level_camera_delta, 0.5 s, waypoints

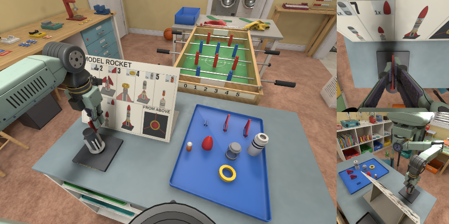R -259 424 376, 0 100 2, 96 1 -29, 3. Base. Head 3 45. Camera 550, 0 71 71, 100 0 0

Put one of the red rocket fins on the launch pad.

R500520500500500500497 E499500
